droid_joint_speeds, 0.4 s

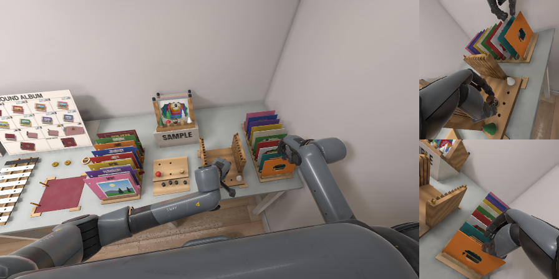R joints -23 25 2 124 22 -63 6, 427 -364 167, 0 0 -100, 100 1 0, 13, tips 17 32 124, 25 62 125, 6 62 125, -13 40 67. L joints 23 21 -77 99 -3 -58 56, 398 -105 89, 0 -1 -100, -82 57 0, 8, tips 16 -28 124, 25 -62 125, 6 -44 67, -13 -41 60. Torso joints 833. Base. Head -8 55. Camera 122 -11 777, 57 -8 -82, -14 -99 0

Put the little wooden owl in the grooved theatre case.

[0.00, 0.00, 0.00, 0.00, 0.00, 0.00, 0.00, 0.87, 0.000, 0.000, 0.000, 0.000, 0.000, 0.000, 0.000, 0.000, 0.000, 0.000, 0.000, 0.000, -0.01, -0.12, -0.03, -0.26, -0.06, 0.14, 0.04, 1.00, 0.000, 0.000, 0.000, 0.000, 0.000, 0.000, 0.000, 0.000, 0.000, 0.000, 0.000, 0.000, 0.000, 0.000, 0.000, 0.000, 0.00, 0.00]
